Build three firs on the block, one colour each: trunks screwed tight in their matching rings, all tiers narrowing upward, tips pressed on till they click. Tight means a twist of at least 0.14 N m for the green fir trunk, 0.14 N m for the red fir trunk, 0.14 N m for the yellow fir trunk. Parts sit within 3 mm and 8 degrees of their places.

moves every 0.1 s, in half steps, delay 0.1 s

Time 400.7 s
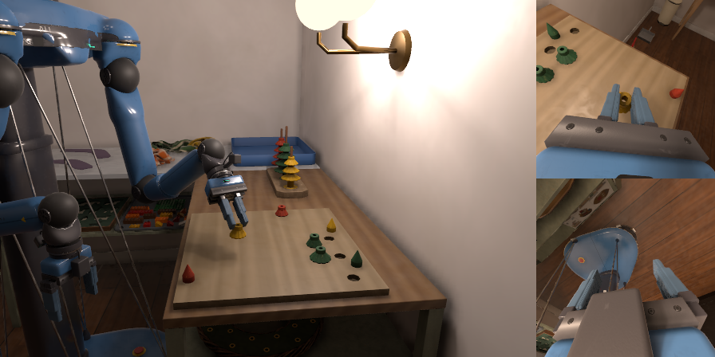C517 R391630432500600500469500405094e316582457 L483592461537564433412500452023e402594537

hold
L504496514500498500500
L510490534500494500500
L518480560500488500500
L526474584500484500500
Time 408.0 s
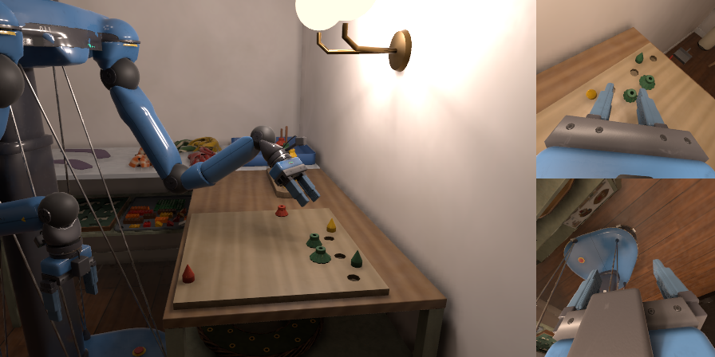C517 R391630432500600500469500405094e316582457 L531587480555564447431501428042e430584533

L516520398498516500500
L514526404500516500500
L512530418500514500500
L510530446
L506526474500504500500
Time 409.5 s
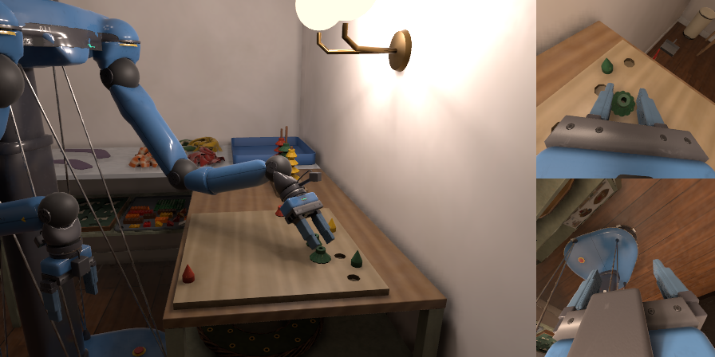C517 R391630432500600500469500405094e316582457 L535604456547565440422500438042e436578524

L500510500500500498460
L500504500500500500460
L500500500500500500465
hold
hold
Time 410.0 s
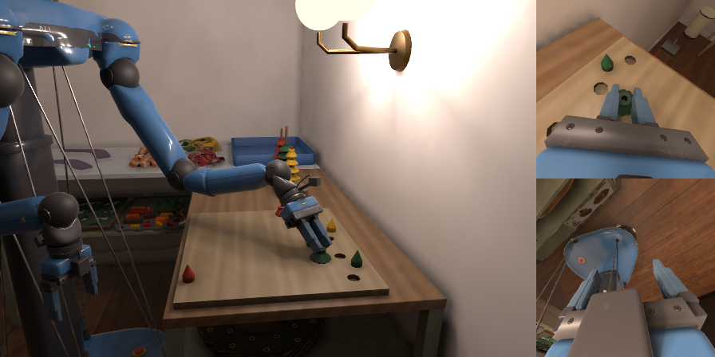C517 R391630432500600500469500405094e316582457 L535605456548564440422501438024e435579524

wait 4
L500490500
L500476500
L500454500
L500444500
L500452500
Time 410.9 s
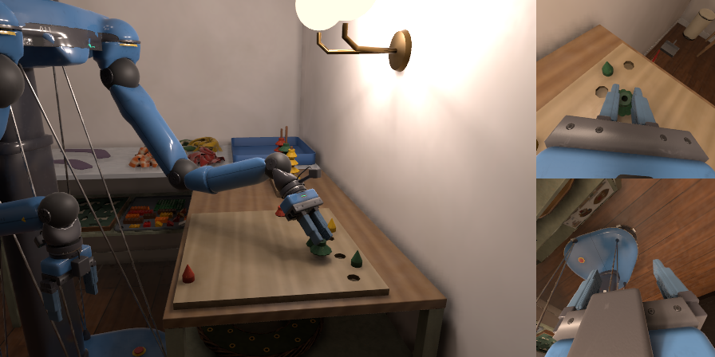C517 R391630432500600500469500405094e316582457 L535597456548564440422501438024e436578524

L500468500
L500482500
hold
hold
hold
L498496514500498500500
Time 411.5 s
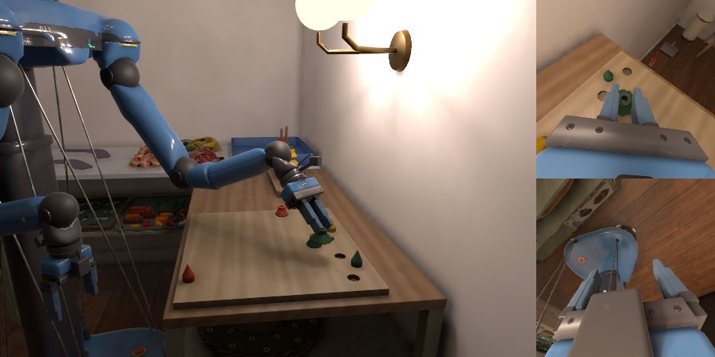C517 R391630432500600500469500405094e316582457 L535592456548564440422501438024e437577523

L496490532500494502500
L494480560498490500500
L494470582498488500500
L494468596500486500500
L492466602502484500500
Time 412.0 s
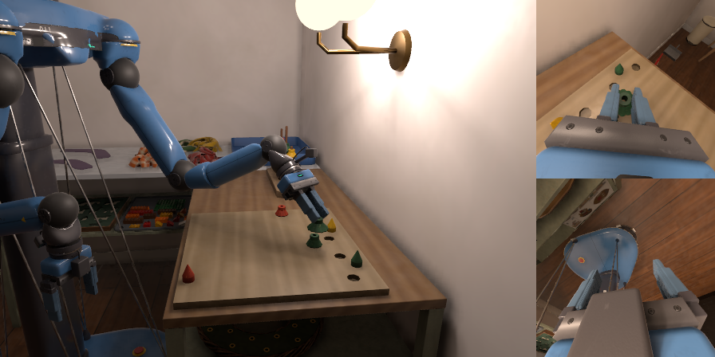C517 R391630432500600500469500405094e316582457 L534587471552564444427500432024e433581530

L492464604500484500500
L494464604500484500500
L494466602500484502500
L494466602500482502500
L492464604502482500500
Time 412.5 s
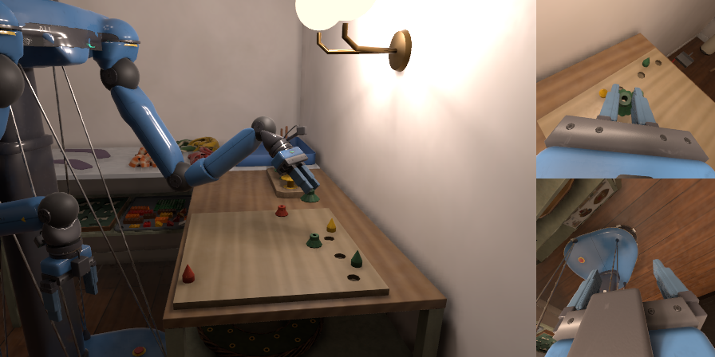C517 R391630432500600500469500405094e316582457 L532578499560564452438499421024e431584540

L492464604502484500500
L494466604500484500500
L494466604500484500500
L492466604500484500500
L492464604500482500500
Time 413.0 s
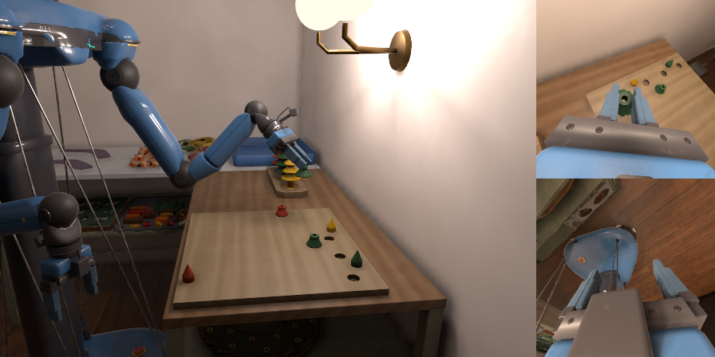C517 R391630432500600500469500405094e316582457 L530568528567564463451500413024e431584549

L492464604500482500500
L494464604500484500500
L494466604502484500500
L492466604502484502500
L492464602500484500500
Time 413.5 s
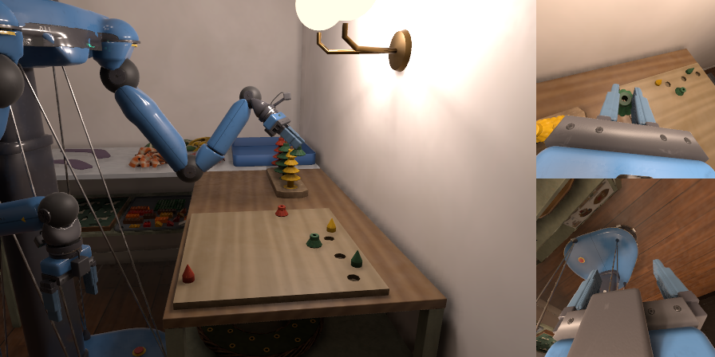C517 R391630432500600500469500405094e316582457 L527559557572564474466500406024e435581560

L492464602500482500500
L492464604500482500500
L492464604500484500500
L492468604500484500500
L492472606500482500500
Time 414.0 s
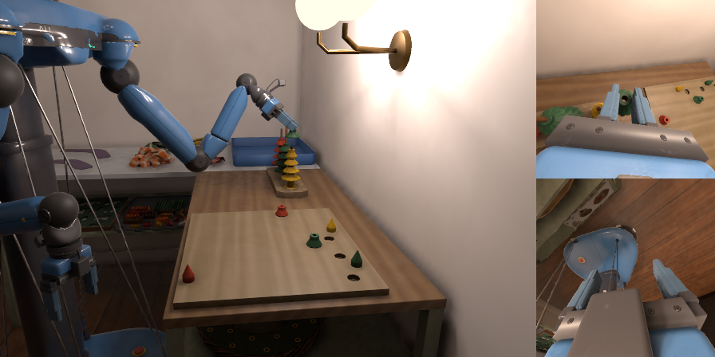C517 R391630432500600500469500405094e316582457 L525549586575564485481500402024e438575574

L490476606502482500500
L490478606502484500500
L492486604500484500500
L492494596500484500500
L494504568500488500500
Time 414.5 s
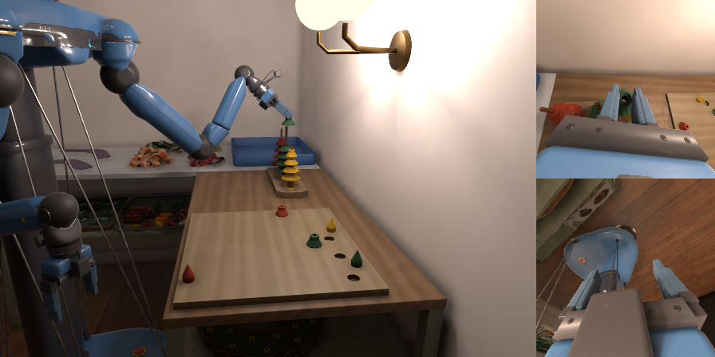C517 R391630432500600500469500405094e316582457 L523544615576564497496499400024e438568587

L496510538
L498508514502496500500
L500502502
hold
hold
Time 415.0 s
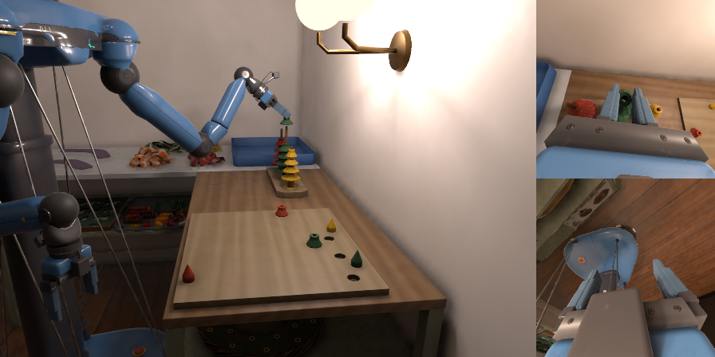C517 R391630432500600500469500405094e316582457 L522545622576565501501500400024e437568589

L500508500
L502516500
L502522498
L500526498
L500536500
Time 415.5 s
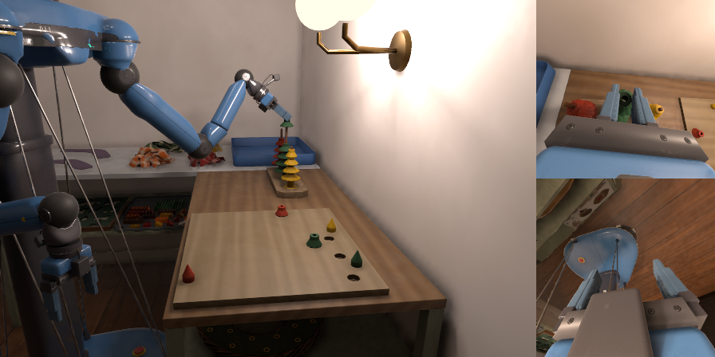C517 R391630432500600500469500405094e316582457 L522549622576565501501500400024e435571587

L500548500
L500556500500500498500
L500556500
L500542500
L500524500500500500518
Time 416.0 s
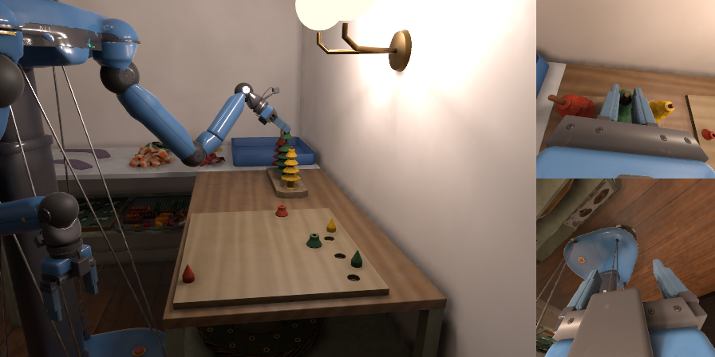C517 R391630432500600500469500405094e316582457 L522563622577564501501500400024e430577583

L500510500
L500504500
hold
hold
hold
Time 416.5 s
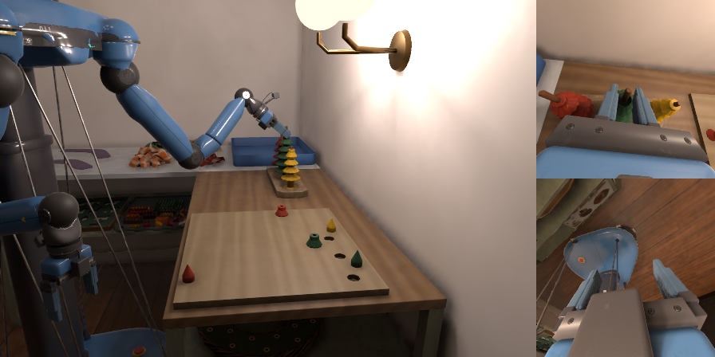C517 R391630432500600500469500405094e316582457 L522565622577564501501500400042e429577582

hold
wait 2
L486492500
L472486498
L458482492500502500500
L454482482500504500500
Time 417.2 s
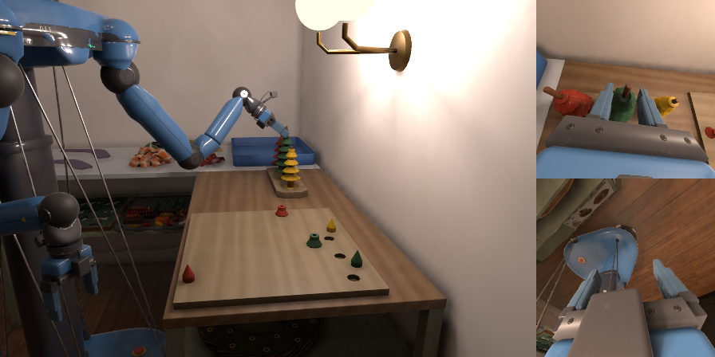C517 R391630432500600500469500405094e316582457 L518563622577564501501500400042e427579582

L464500452500508500500
L482518420500512500500
L494530400500514502500
L500534394500516502500
L502536392500516500500
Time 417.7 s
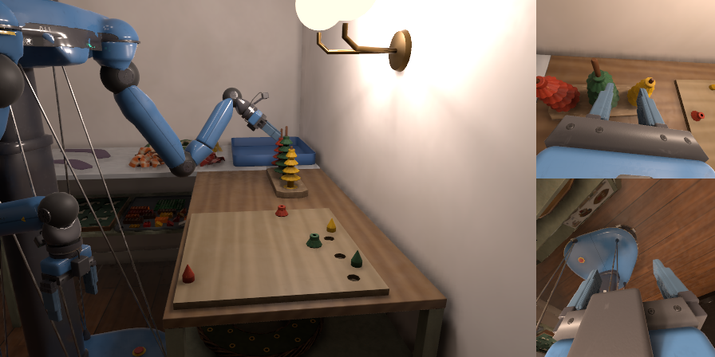C517 R391630432500600500469500405094e316582457 L512566603576564494491500400042e421586572

L502534394498516500500
L502534394498518500500
L504534394500518500500
L504536394500516500500
L504536394500516500500
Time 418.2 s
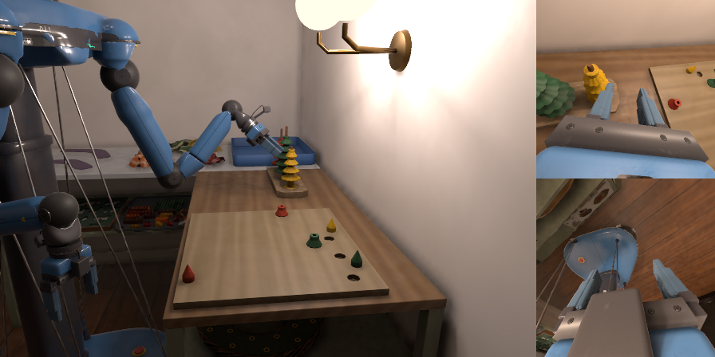C517 R391630432500600500469500405094e316582457 L512576573574564482476500403042e413591558

L504536396500516500500
L504536396498516500500
L502536396498516500500
L502536396500516500500
L504540402500516500500
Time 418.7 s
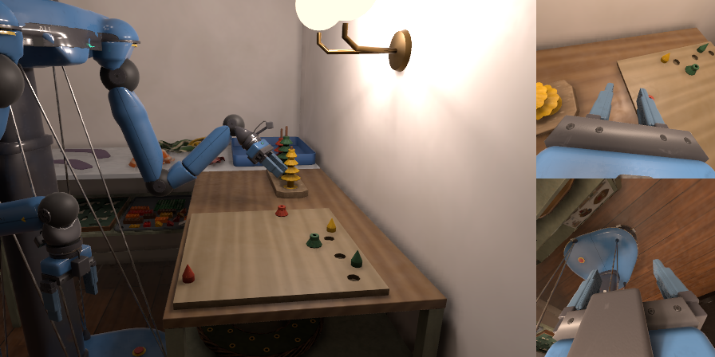C517 R391630432500600500469500405094e316582457 L514586544571565471462500408042e407594550

L504544414498514500500
L502542446498508498500
L500532476500504498500
L498518494500502500500
hold
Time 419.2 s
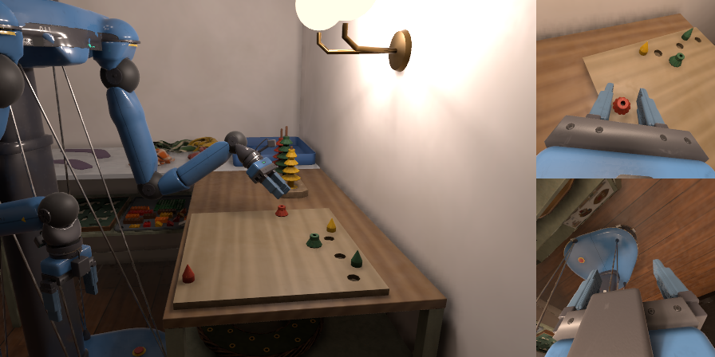C517 R391630432500600500469500405094e316582457 L514596528568564465454500411042e403595547

L500500500
hold
L500502500
L500508500
L500516500
L500526500
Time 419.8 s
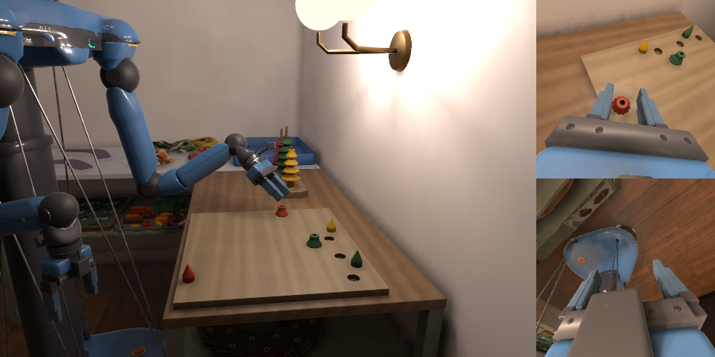C517 R391630432500600500469500405094e316582457 L514598528568564465454500411042e402595547

L500534500
L500530500
L500520500500500500460
L500510500500500500460
L500504502500500500460
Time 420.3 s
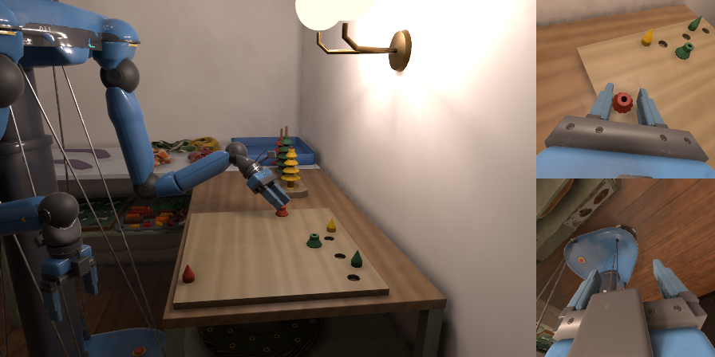C517 R391630432500600500469500405094e316582457 L514605528568564465454500411042e399595547

hold
L500500500
L500500498500500500473
hold
hold
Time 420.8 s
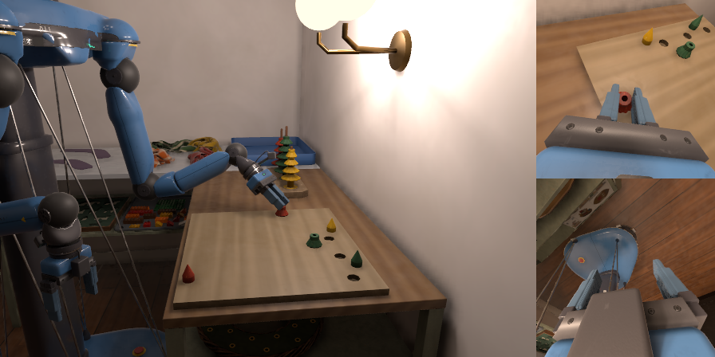C517 R390630432500600500469500405094e316582457 L514605528568564465454500411024e399595547

hold
L500490500
L500476500
L500456500
L500442500
L500452500
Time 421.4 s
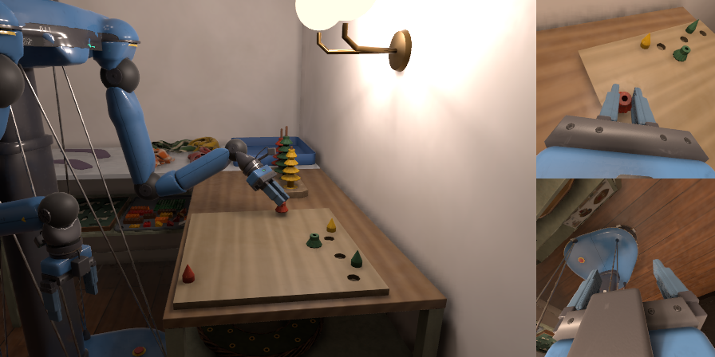C517 R391630432500600500469500405094e316582457 L514598528568564465454500411024e403595547

L500468500
L500484500
hold
hold
L500492514500498500500
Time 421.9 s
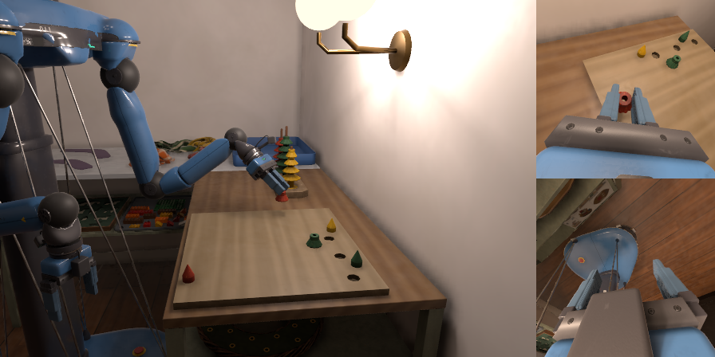C517 R391630432500600500469500405094e316582457 L514593528568564465454500411024e405594547

L498486530500496500500
L498476554500492500500
L496466578500486500500
L494460592500484500500
L494458596500484500500
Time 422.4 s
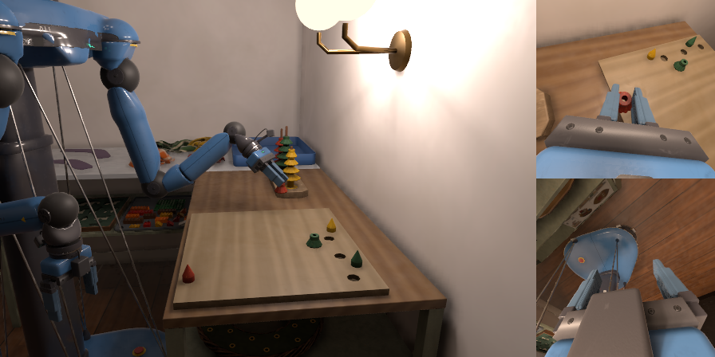C517 R391630432500600500469500405094e316582457 L513586542571564470461500408024e407594550

L496460596500484500500
L496458596500484500500
L494458598502484500500
L494458598502484500500
L496458598500484500500
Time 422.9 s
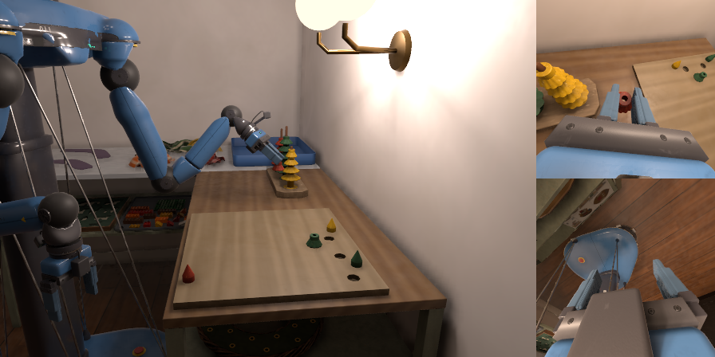C517 R391630432500600500469500405094e316582457 L512575569575564481475500403024e414591559

L496458598500484502500
L494458596500484502500
L494458596500484500500
L494458598500484500500
L496460600502484500500
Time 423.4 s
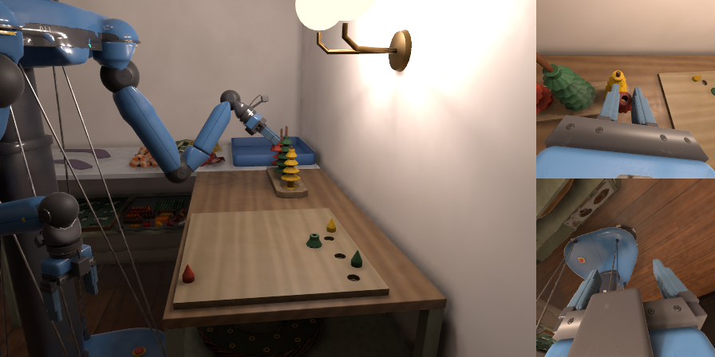C517 R391630432500600500469500405094e316582457 L510563596576564492490499401024e423585573

L500462598502484500500
L502464600500482500500
L506468602500482500500
L510472602502482500500
L516476602502482498500
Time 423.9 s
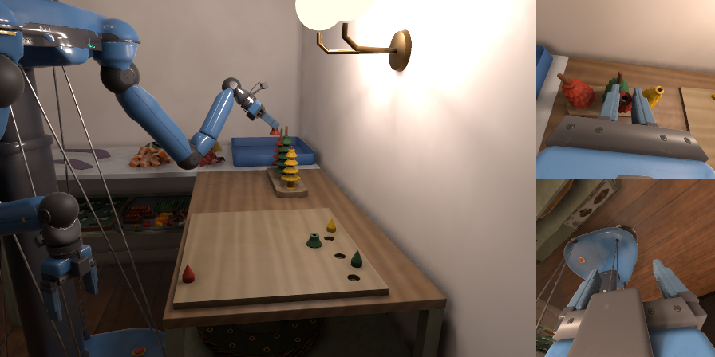C517 R391630432500600500469500405094e316582457 L511554624576565504505500400024e428575587

L522482600500482498500
L526488596500484500500
L526496586502486500500
L520506560502488500500
L512514532
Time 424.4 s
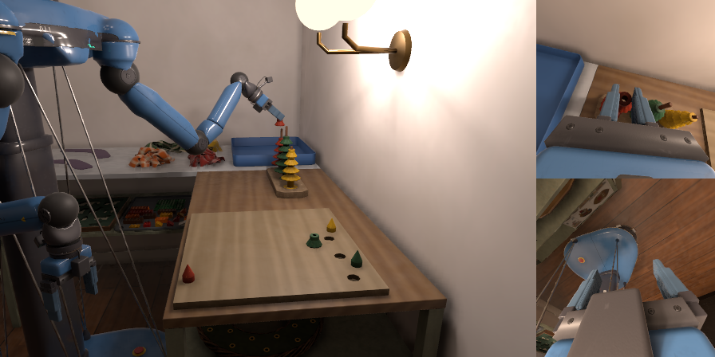C517 R391630432500600500469500405094e316582457 L517551650575565515520500402024e433565597

L506510512
hold
hold
L500508498
L500516498
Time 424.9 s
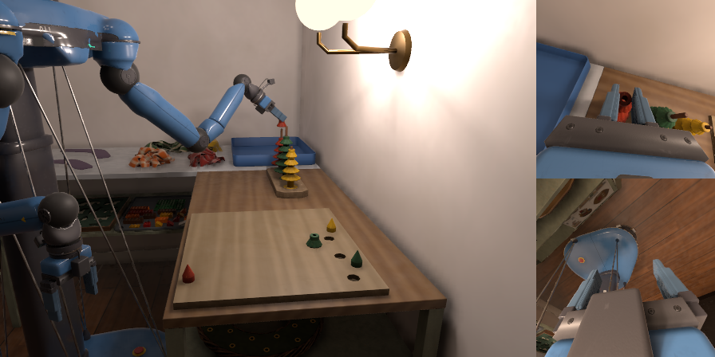C517 R391630432500600500469500405094e316582457 L518553652575564516521500402024e432566597

L500522500
L500526500500498500500
L500536500
L500540498
L500532500
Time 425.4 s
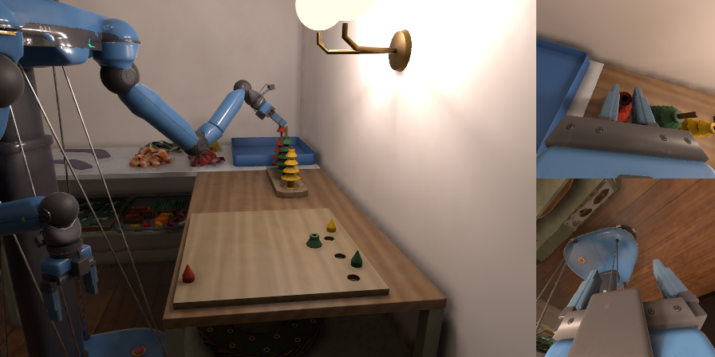C517 R391630432500600500469500405094e316582457 L518561652575565517522500402024e430570594

L500520500500500500518
L500510500
hold
L498502498
hold
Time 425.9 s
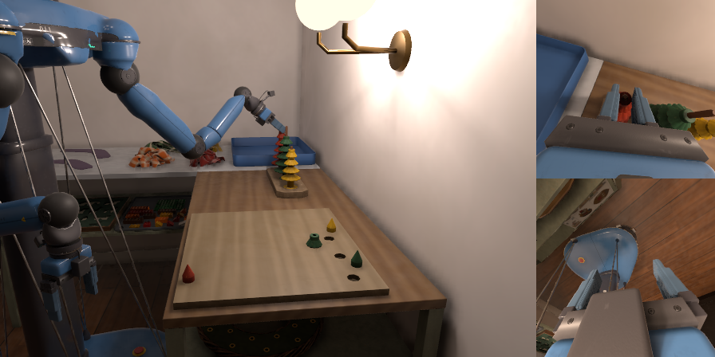C517 R391630432500600500469500405094e316582457 L518565652575564517522500402029e429571593

L500500500
hold
hold
hold
L486492496
L472486494
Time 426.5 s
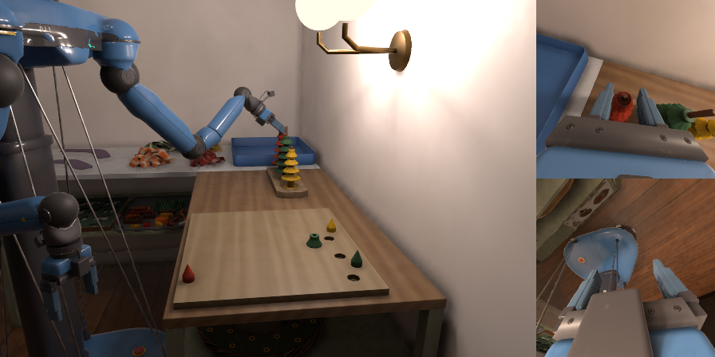C517 R391630432500600500469500405094e316582457 L518565652575564517522500402042e429571593

L462480488500502500500
L460480476500504500500
L472490448500508500500
L488502418500512500500
L500510400500516500500
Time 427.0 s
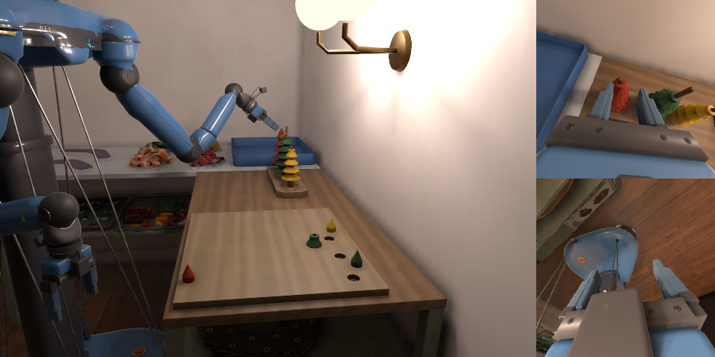C517 R390630432500600500469500405094e316582457 L509561643575564514518500402042e424577589

L506514392500518500500
L510516390498518500500
L512518392498518500500
L512518392500518500500
L514518392500520500500
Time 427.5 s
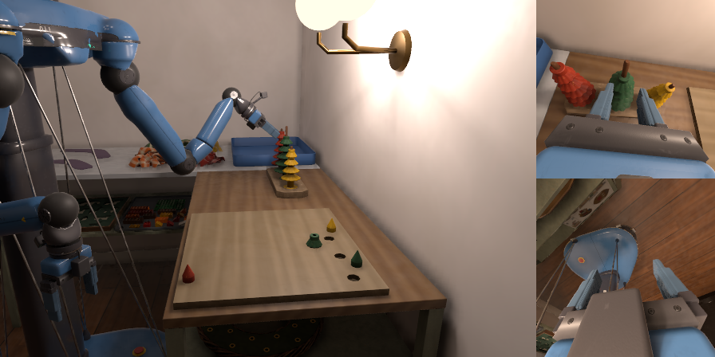C517 R391630432500600500469500405094e316582457 L511565614577564502502500400042e422584575

L514518392500520500500
L514518394500518500500
L516518394498518500500
L518518394498518500500
L518520394500518500500
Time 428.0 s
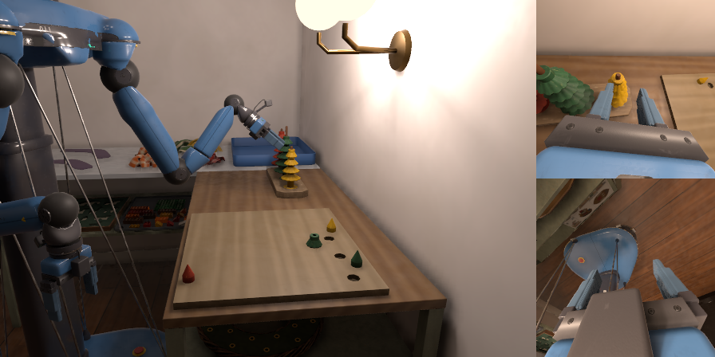C517 R391630432500600500469500405094e316582457 L515570584576564488485500401042e420588563

L516520394500518500500
L516518394500518500500
L518518394498518500500
L518520396498518500500
L518520396500518500500
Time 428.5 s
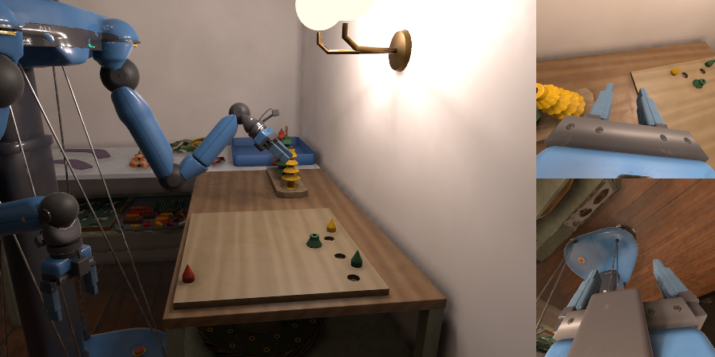C517 R391630432500600500469500405094e316582457 L520576555573564476469500405042e418590554

L518520394500520500500
L518520394500518500500
L518518396500518500500
L518518396498518500500
L516520396498518500500
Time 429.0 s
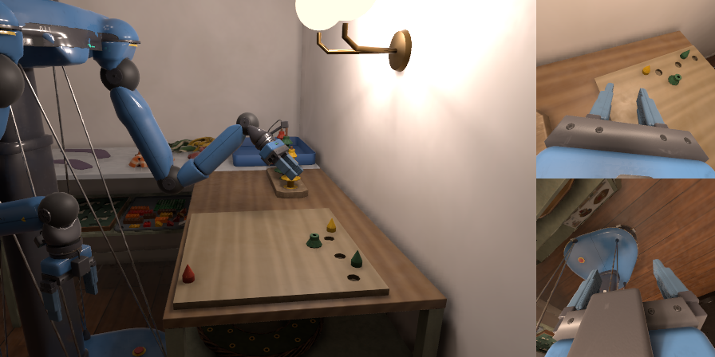C517 R391630432500600500469500405094e316582457 L525582526567565464453500412042e421589546

L516520396500518500500
L516518396500518498500
L516518396500518498500
L516520396500518500500
L518520396498518500500
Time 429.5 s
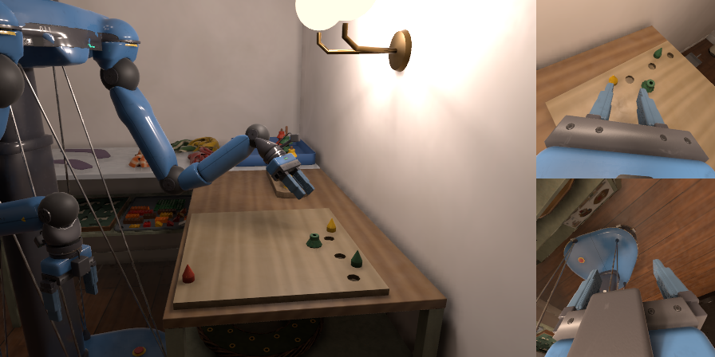C517 R391630432500600500469500405094e316582457 L530587496560564453438501421042e426587538

L516526404498516500500
L514532416500514500500
L510532444500510500500
L504526474
L502514494
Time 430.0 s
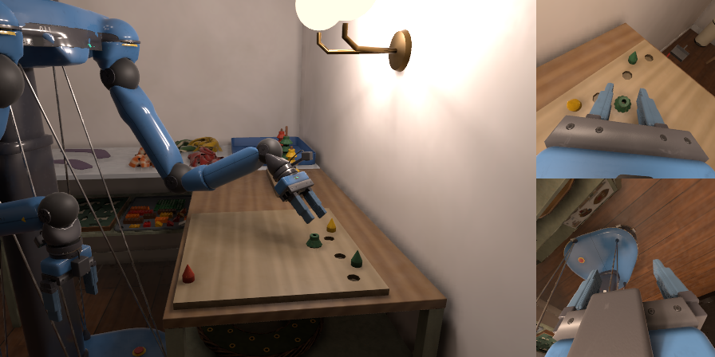C517 R391630432500600500469500405094e316582457 L534595475554565446429500430042e430583531

L500504500
hold
hold
L500508502
L500518502500502500500
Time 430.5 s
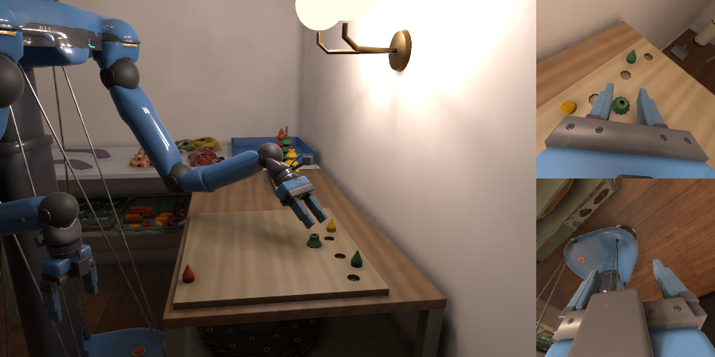C517 R391630432500600500469500405094e316582457 L534597474554564446429500429042e430584531

L500528502
L502534500
L500530500
L498520500500500500460
L500510500500500500460
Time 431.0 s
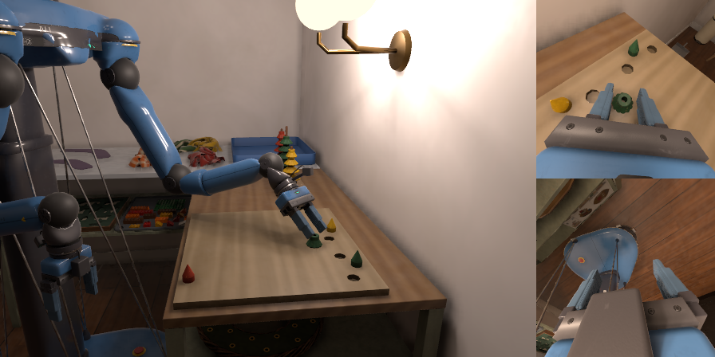C517 R391630432500600500469500405094e316582457 L534605474553564445428500430042e429585532

L500504500500500500460
hold
L500500500500500500467
hold
hold
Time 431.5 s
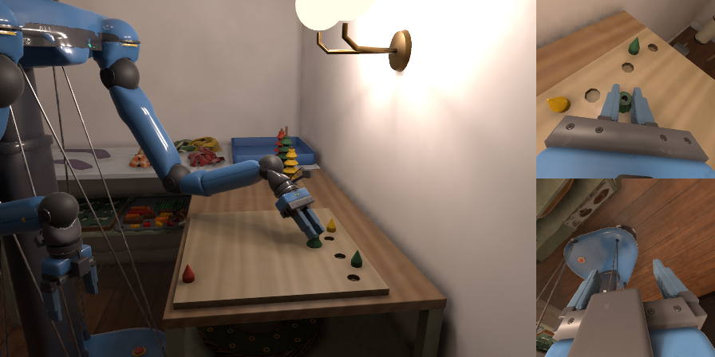C517 R391630432500600500469500405094e316582457 L534605474553564445428500430023e429585532

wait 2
L500488500
L500474500
L500456500
L498444500
L500450500
